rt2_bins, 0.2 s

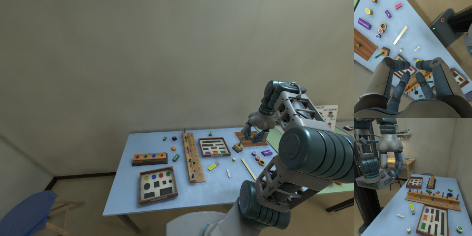R 419 -264 1115, 0 0 -100, 0 100 0, 26, tips 0 -23 157, 22 0 158, 0 22 158, -22 0 158. Base. Camera 26 156 1569, 79 -6 -61, -8 -100 0

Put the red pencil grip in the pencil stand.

0 137 130 126 128 128 123 214 128 128 128 128 128 128 128 128 128 128 128 128 128 128 128
